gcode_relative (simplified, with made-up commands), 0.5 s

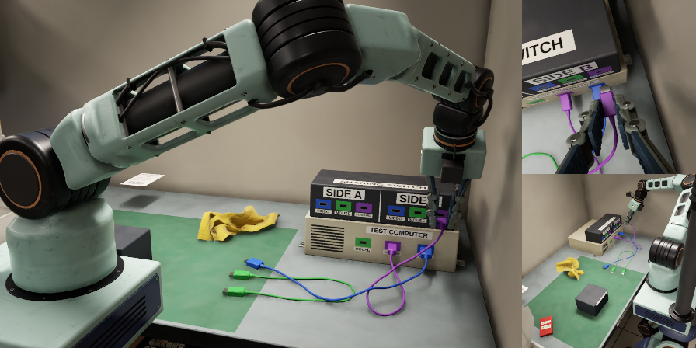R 451 -492 960, 44 1 -90, 1 -100 0, 17. Base. Camera -460 -438 1282, 91 30 -27, 31 -95 -1

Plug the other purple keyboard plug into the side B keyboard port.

G91 G1 X10.7 Y0.6 Z0.7 A-0.4 B-0.6 C0.0 S0.4
